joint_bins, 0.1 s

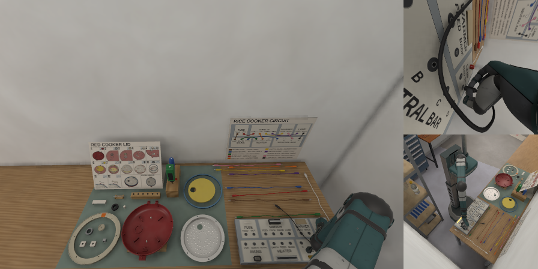R joints 44 85 92 -57 -63, 465 -419 43, 3 -77 -64, 100 3 0, 0, tips 17 35 107, 18 56 109, 7 45 63. Torso joints 867. Base. Camera 24 182 1026, 74 8 -66, 10 -99 0

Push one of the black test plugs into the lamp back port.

128 130 126 128 128 0 128 128 128 128 128 128 128 128 128 128 128 128 128
